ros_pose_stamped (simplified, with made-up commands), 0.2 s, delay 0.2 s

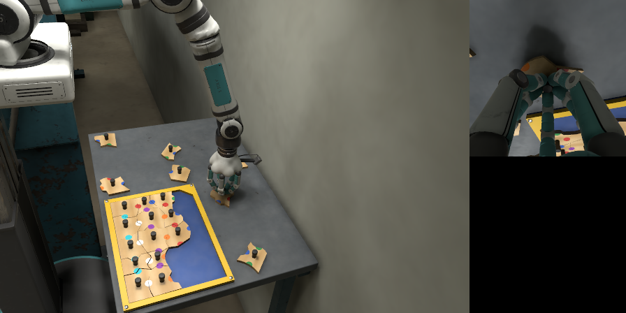R 564 -94 875, 0 0 -100, -92 -38 1, 14, tips 0 -15 147, 14 -5 147, 9 12 147, -9 13 147, -15 -5 147. Base. Camera 219 -977 1751, 31 73 -62, 94 -32 9
pose: {position: {x: 0.5640, y: -0.0945, z: 0.8751}, orientation: {x: 0.832, y: -0.555, z: -0.001, w: 0.003}}
gripper: {position: 0.0143}
thumb: {thumb_x: 0.0000, thumb_y: -0.0149, thumb_z: 0.1466}
index: {index_x: 0.0139, index_y: -0.0046, index_z: 0.1472}
middle: {middle_x: 0.0086, middle_y: 0.0123, middle_z: 0.1471}
ring: {ring_x: -0.0091, ring_y: 0.0126, ring_z: 0.1471}
little: {little_x: -0.0149, little_y: -0.0047, little_z: 0.1467}
base: {forward: 0.0000, left: 0.0000, turn_left: 0.000}

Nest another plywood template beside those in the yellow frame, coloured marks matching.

pose: {position: {x: 0.5619, y: -0.0967, z: 0.9022}, orientation: {x: 0.840, y: -0.542, z: 0.001, w: -0.002}}
gripper: {position: 0.0000}
thumb: {thumb_x: 0.0000, thumb_y: -0.0016, thumb_z: 0.1385}
index: {index_x: -0.0044, index_y: 0.0016, index_z: 0.1347}
middle: {middle_x: -0.0025, middle_y: -0.0034, middle_z: 0.1352}
ring: {ring_x: 0.0026, ring_y: -0.0033, ring_z: 0.1348}
little: {little_x: 0.0030, little_y: 0.0006, little_z: 0.1347}
